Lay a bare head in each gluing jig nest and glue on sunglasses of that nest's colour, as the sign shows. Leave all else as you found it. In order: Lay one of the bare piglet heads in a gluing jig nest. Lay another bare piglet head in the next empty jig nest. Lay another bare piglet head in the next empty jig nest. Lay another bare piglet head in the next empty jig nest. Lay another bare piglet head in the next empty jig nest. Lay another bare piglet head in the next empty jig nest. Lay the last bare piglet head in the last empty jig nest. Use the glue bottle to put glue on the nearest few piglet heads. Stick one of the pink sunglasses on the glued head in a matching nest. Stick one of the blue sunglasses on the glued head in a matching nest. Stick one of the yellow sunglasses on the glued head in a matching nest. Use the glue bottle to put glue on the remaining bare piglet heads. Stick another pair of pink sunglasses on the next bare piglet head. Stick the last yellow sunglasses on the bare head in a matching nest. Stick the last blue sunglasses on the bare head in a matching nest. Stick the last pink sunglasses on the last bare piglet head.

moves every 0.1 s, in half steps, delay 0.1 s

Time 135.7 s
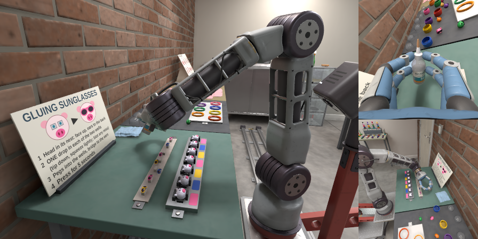C519 R478564431478536591591541506013t518486647i518515646m482523646r482479646e571495395

R498512566542506448500
R499520540526506467500
R502518518513504484500
R500512506
R502504501
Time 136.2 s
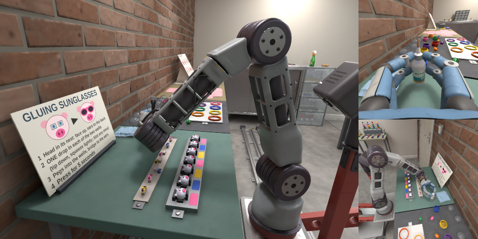C519 R477567446491510599600500509013t518486647i518515646m482523646r482479646e554499394

hold
hold
hold
R500508500
R500516500t500503498i500495498m500494498r500506498
R498518499t500501500i500498500m500498500r500502500
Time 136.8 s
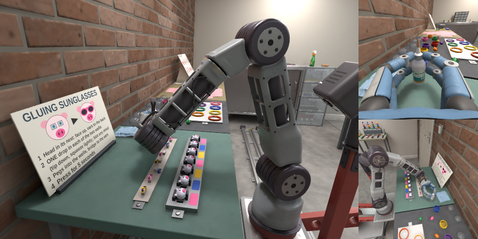C519 R477568446492510599600500509013t518486647i518515646m482523646r482479646e553499394

R498514499t500499500i500501500m500501500r500499500
R500508500
Rt500499500i500501500m500501500r500499500
Rt500499500i500501500m500501500r500499500
Rt500497500i500503500m500503500r500497500
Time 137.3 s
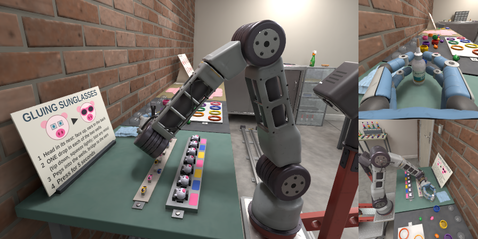C519 R477571446492510599600500509016t518485647i518517647m482524646r482477646e551500394

Rt500492500i500508500m500507500r500494500
Rt500488500i500511500m500510500r500490500
Rt500487500i500512500m500511500r500488500
Rm500507500r500492500
Rm500503500r500497500
hold
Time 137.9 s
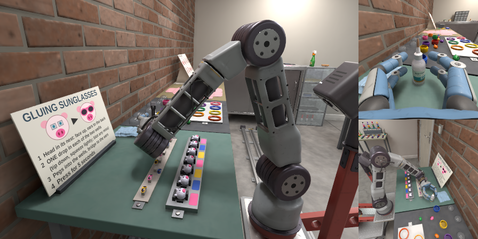C519 R477571446492510599600500509044t518470647i518530647m482536647r482465646e551500394

Rm500498500r500502500
Rr500503500
Rm500497500r500503500
Rm500497500
R501498498t500497500i500503500m500501500r500498500
R500494494t500493500i500507500m500505500r500494500
R500484483t500490500i500510500m500508500r500491500
R501466464t500491500i500509500m500508500r500492500
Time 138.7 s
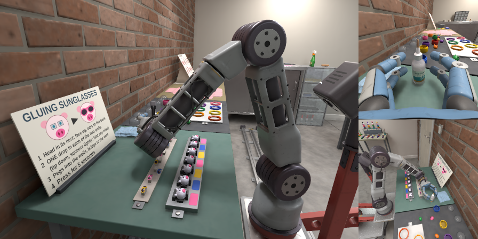C519 R478570445492510599600500509053t518466647i518534647m482535647r482465647e551499394

R504456452
R505458455r500497500
R502470468
R502484484
hold
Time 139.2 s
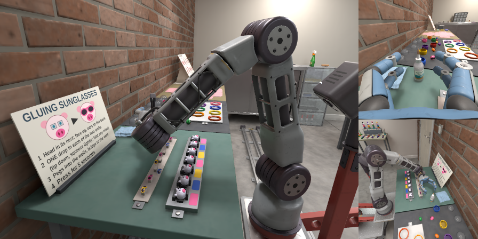C519 R478561436491510599600500509070t518457647i518543647m482543647r482457647e557498392

R500500500
hold
hold
Rt500497501i500504501m500504501r500497501
Rt500488502i500513502m500513502r500487502
Rt500477501i500523501m500522501r500478501
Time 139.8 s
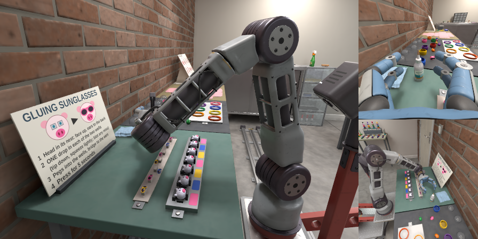C519 R478561435491510599600500509071t518456647i518543647m482543647r482457647e557498392

Rt500477500i500526499m500523500r500477500
Rt500484499i500519498m500519498r500481498
Rt500491498m500511498r500489498
Rt500494498
hold
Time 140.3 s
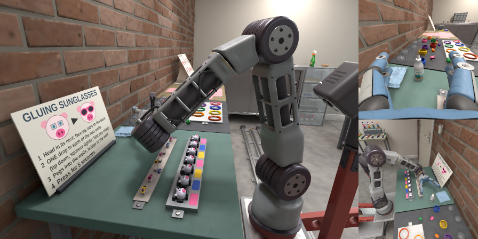C519 R478561435491510599600500509126t518429648i518573647m482572647r482428647e557498392

Rt500502500i500499500m500499500r500501500
R500498500497500501500t500510500i500496500m500496500r500505500
Rt500513500i500492500m500492500r500508500
R501498498493502506500t500511500i500490500m500490500r500510500
R501500496489506511500t500508500i500490500m500490500r500510500
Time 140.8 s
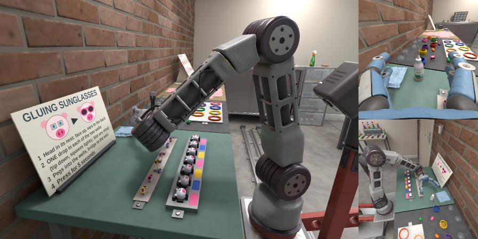C519 R478561435491511599600500509123t518432647i518571647m482570647r482430647e558498392

R503500493483510517500t500506500i500490500m500490500r500510500
R503504493479512522500t500504500i500490500m500489500r500511500
R506504491475514525500t500504500i500490500m500489500r500511500
R506506491473516526500t500505500i500490500m500489500r500511500
R506506491471518525500t500507500i500490499m500489497r500511496
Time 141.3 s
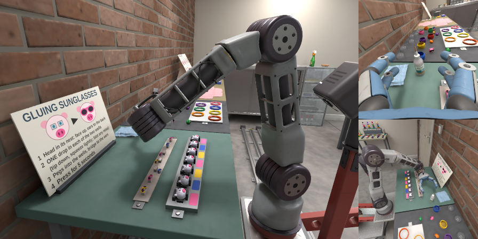C519 R479561433497525597599516499093t518445647i518553647m482552647r482448647e560497392

R506508491471518525500t500508500i500490494m500489492r500511491
R506508491471520525500t500508499i500489490m500489488r500511487
R506508491473520526500t500508496i500490487m500490487r500510488
R505508493473522524500t500508492i500490489m500490491r500510492
R507508494473522524500t500508489i500490493m500490495r500510496
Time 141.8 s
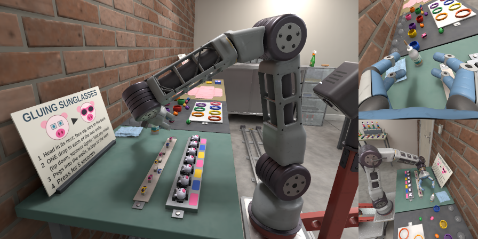C519 R481564431504549587591534476064t518456646i518536638m482534635r482466634e563496394

R505508493471524523500t500509488i500490497m500492499r500505499
R507508494472524521500t500510492i500498499m500497500r500503500
R506508496472524521500t500509496i500497500m500497500r500503500
R508508497474526522500t500507499i500498500
R508508497475528520500t500505500
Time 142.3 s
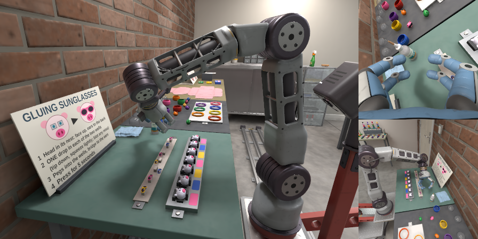C519 R482567429509568573578541452040t518470632i518526631m482525631r482475631e566495396

R506510496475528520500t500496501i500495498m500496498r500504498
R506510496475528520500t500502500i500499500m500500499r500500499
R508510497476530518500t500502499m500501500r500499500
R507512498474530518500
R509512499474532518500
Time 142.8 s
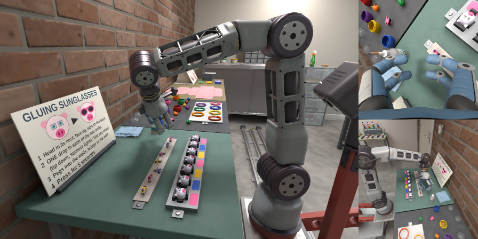C519 R484569427511584554555539427032t518474632i518522630m482522630r482478630e569495398

R509510499474532516500
R509512499477534515500
R509514499477534515500
R511514500475536514500
R511514500476536512500
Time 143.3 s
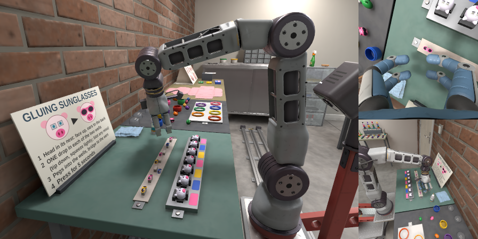C519 R487573426511595528523525406031t518476631i518523631m482523630r482477630e572494400

R511516500477536510500
R511518500477534510500
R510518502479532509500
R508516501483526506500
R504512500488520502500
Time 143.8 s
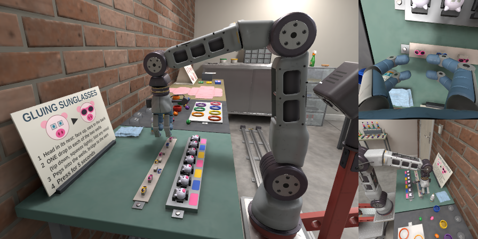C519 R489577426507599507494508400031t518476631i518523631m482523630r482477630e575494401

R504510500493512502500
hold
R502504501498502499500
hold
hold
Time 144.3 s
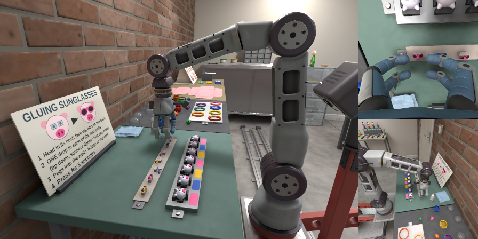C519 R490579425506600498481500402031t518476631i518523631m482523630r482477630e575494402

hold
R500504500
R500508500
R500512500
R500510500
R500510500
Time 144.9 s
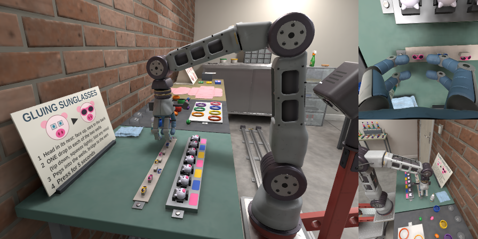C519 R490581425506600498481499402031t518476631i518523631m482523630r482477630e574494402

R500508500t500502500i500498500m500498500r500502500
R500506500t500505500i500495500m500495500r500505500
Ri500495500
R500502500t500504500i500495500m500495500r500505500
Ri500495500m500495500r500505500
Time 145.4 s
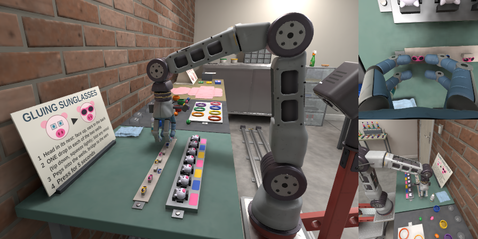C519 R490583425506600498481500402023t518480631i518519631m482520630r482480630e574494402

Rt500502500
Rt500499499i500497498m500499499r500501499
Rt500501498i500494497m500497498r500503498
R500500500i500495497
R500496500t500504499i500495499m500496499r500504499
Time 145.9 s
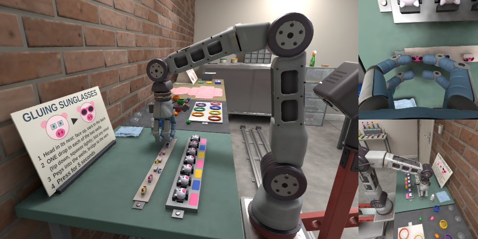C519 R490583425507600498481500402019t518481630i518516630m482515630r482485630e573494402

R507482498501500503500
R520466497502500505500t500505499m500497500r500503500
R553458495503498510500i500494497
R592462489503498510500i500493497
R604476487501500509500
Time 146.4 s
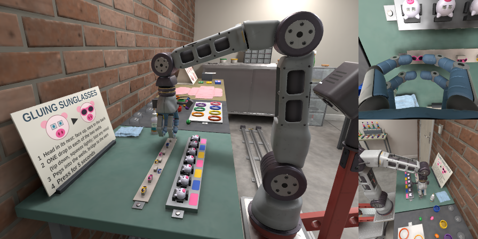C519 R494577425503600499481500402018t518482631i518516631m482511629r482489629e581494400

R579500490499500502500
R545514496
R518512498
R504504500
hold
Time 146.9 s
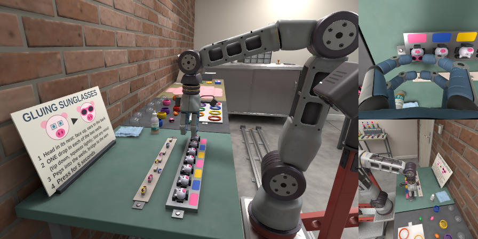C519 R511576423500600499482499402018t518482631i518516631m482510629r482490629e599494394

hold
hold
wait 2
R500506500500502500500
R500510500
R500510500
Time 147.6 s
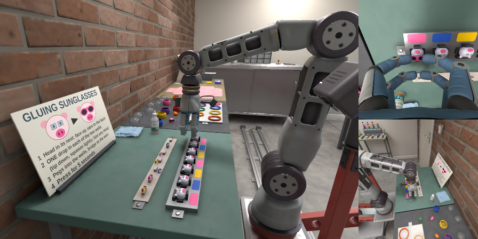C519 R511576423500600499482499402018t518482631i518516631m482510629r482490629e599494394

R500506500
hold
hold
hold
R503502499
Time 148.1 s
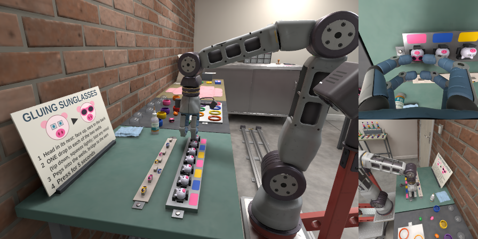C519 R511578423500600499481499402018t518482631i518516631m482510629r482490629e598494394

hold
hold
hold
hold
hold
R500502500
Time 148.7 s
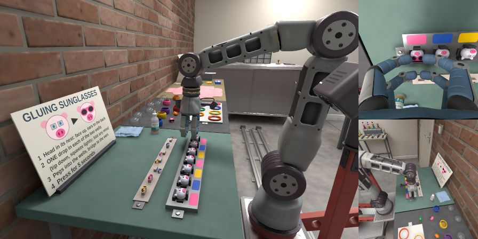C519 R511578423500600499481499402018t518482631i518516631m482510629r482490629e599494394

hold
R500504500
R500506500
hold
hold
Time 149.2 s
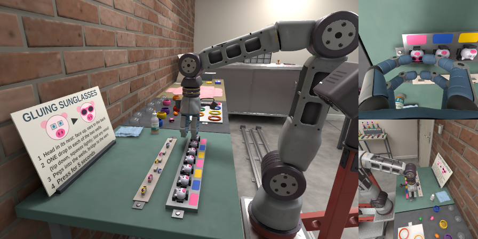C519 R511578423500600499481500402018t518482631i518516631m482510629r482490629e599494394

hold
hold
hold
hold
hold
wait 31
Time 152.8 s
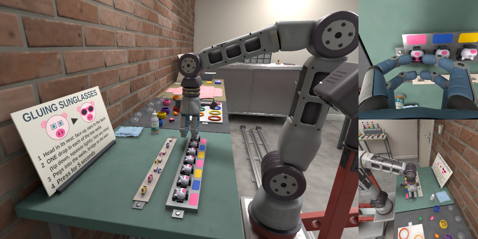C519 R511578423500600499481500402018t518482631i518516631m482510629r482490629e599494394

hold
hold
hold
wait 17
R500504500i500495498
R500502500t500502499i500498499
